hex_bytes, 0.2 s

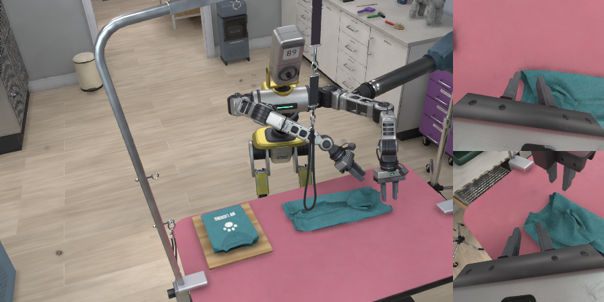R 477 1212 1500, 70 64 -32, -38 -5 -92, 32. L 554 1218 1363, 4 95 -31, -99 0 -15, 34. Base. Camera 2189, -4 57 82, 100 8 0

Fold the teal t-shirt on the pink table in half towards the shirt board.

8247938F27E381F813B488097CA82B802804675B17800800800
